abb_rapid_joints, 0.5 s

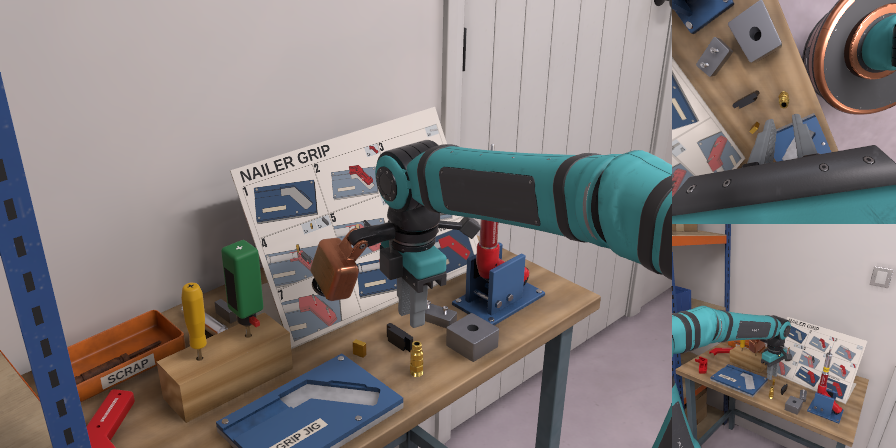R joints -60 -16 124 1 72 -85, 267 359 876, -1 1 -100, -58 -81 0, 24. Base. Camera -683 -73 1615, 75 44 -49, 48 -87 -4
MoveAbsJ [-59.9,-16.4,124.0,0.6,72.2,-84.7], vmax, fine, tool0;
g_MoveTo 24.0;
Set_base [0.0,0.0,0.0];

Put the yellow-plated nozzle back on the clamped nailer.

MoveAbsJ [-59.0,-16.7,124.4,0.0,72.1,-85.5], vmax, fine, tool0;
Set_base [0.0,0.1,0.0];
